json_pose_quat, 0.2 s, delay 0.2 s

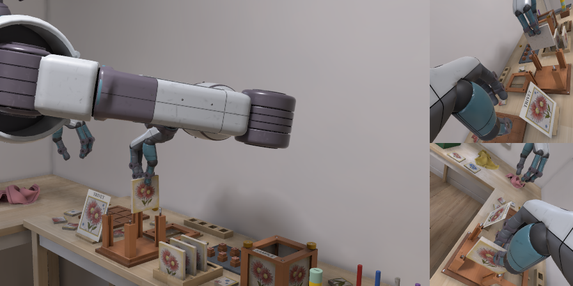R 491 128 247, -1 -1 -100, -11 99 -1, 3, tips 22 46 153, 34 70 155, 12 70 154. L 435 474 271, 13 -12 -98, -71 68 -17, 36, tips 22 -30 153, 34 -86 155, 9 -86 154. Base. Camera -369 -1225 652, 63 76 -18, 77 -64 2
{"right": {"position": [0.491, 0.128, 0.247], "rotation": [0.004, 0.054, -0.999, 0.004], "gripper": 0.003, "thumb": [0.022, 0.046, 0.153], "index": [0.034, 0.070, 0.155], "middle": [0.012, 0.070, 0.154]}, "left": {"position": [0.435, 0.474, 0.271], "rotation": [0.036, -0.390, 0.917, -0.079], "gripper": 0.036, "thumb": [0.022, -0.030, 0.153], "index": [0.034, -0.086, 0.155], "middle": [0.009, -0.086, 0.154]}, "base": [0.000, 0.000, 0.000]}

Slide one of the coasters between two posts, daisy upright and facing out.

{"right": {"position": [0.495, 0.128, 0.231], "rotation": [0.032, 0.049, -0.998, -0.003], "gripper": 0.000, "thumb": [0.026, 0.080, 0.138], "index": [0.030, 0.052, 0.147], "middle": [0.008, 0.053, 0.145]}}
